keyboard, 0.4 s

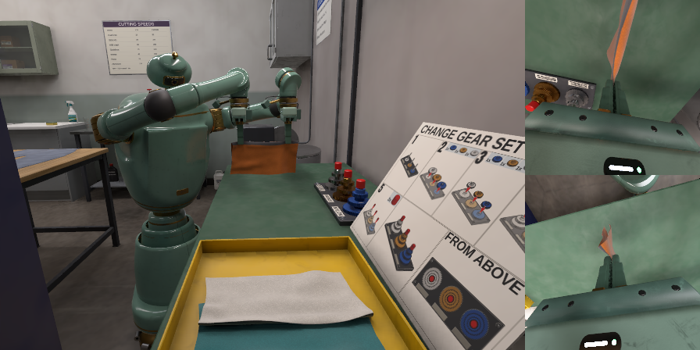R -83 150 1040, 1 100 -1, -3 1 100, 2. L 92 151 1050, 0 100 1, -4 -1 100, 2. Base. Camera 322, 0 26 97, 100 1 0

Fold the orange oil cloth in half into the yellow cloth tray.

R> z2 L> x2 B 32 -32 0.1
